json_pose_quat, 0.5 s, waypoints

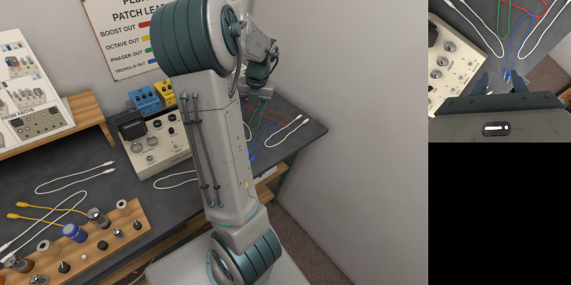R 417 -286 170, 3 -3 -100, -69 -72 0, 51. Base. Head -30 50. Camera -9 111 665, 56 -32 -76, -50 -87 0
{"arm": {"position": [0.417, -0.286, 0.170], "rotation": [0.008, 0.928, -0.373, 0.019], "gripper": 0.051}, "base": [0.000, 0.000, 0.000], "head": [-0.522, 0.866]}

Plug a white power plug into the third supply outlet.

{"arm": {"position": [0.438, -0.390, 0.090], "rotation": [0.025, 0.783, -0.621, 0.030], "gripper": 0.031}, "head": [-0.515, 0.864]}
